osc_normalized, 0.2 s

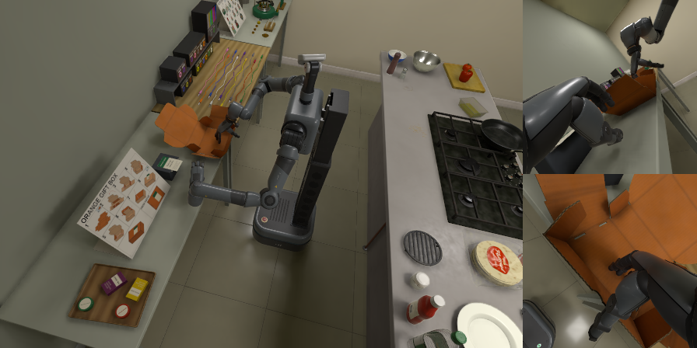R 455 -4 896, -28 -9 -96, 92 27 -29, 96, tips 16 -17 120, 29 105 124, 6 108 125, -18 107 121. L 513 302 920, 23 -67 -71, -22 67 -71, 44, tips 17 -16 123, 26 -77 125, 6 -77 125, -15 -77 121. Base. Camera 59 1212 2161, 8 -62 -78, -97 -22 7

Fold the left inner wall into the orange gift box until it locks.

[0.000, 0.000, 0.000, 0.000, 0.000, 0.000, -0.97, 0.010, 0.061, 0.017, 0.000, 0.000, 0.000, 0.000, 0.000, 0.000, 0.000, 0.000, 0.000, 0.000, 0.000, 0.000, 0.000, 0.000, 0.000, 0.08, 0.000, 0.000, 0.000, 0.000, 0.000, 0.000, 0.000, 0.000, 0.000, 0.000, 0.000, 0.000, 0.000, 0.000, 0.000]
